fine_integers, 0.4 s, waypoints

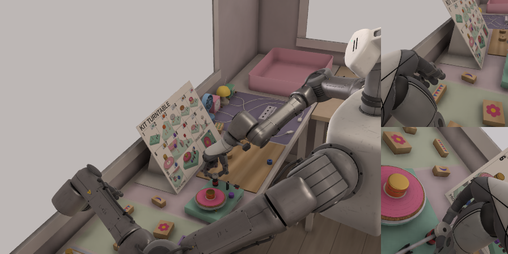R 591 -89 75, -1 0 -100, 76 65 -1, 9, tips 17 33 122, 18 69 124, 7 48 68, -11 46 60. L 676 313 166, -29 -42 -86, -74 67 -7, 104, tips 9 10 133, 25 -112 135, 7 -113 135, -11 -113 131. Base. Camera -202 1037 1114, 53 -67 -51, -80 -60 -5
59080,-8949,7531,-13014,-28463,55,921,1681,3323,12228,1825,6880,12352,712,4849,6776,-1063,4582,6048,67573,31308,16644,10495,-24460,3823,10370,877,989,13310,2491,-11246,13485,650,-11254,13532,-1137,-11326,13128,0,0,0

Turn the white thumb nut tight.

59053,-8899,7555,-13797,-28201,-38,1261,1650,3043,12246,1886,7106,12397,712,4851,6768,-1059,4509,6088,67590,31343,16632,10500,-24463,3809,10370,877,987,13311,2493,-11248,13484,650,-11251,13532,-1137,-11326,13128,-6,-5,-2
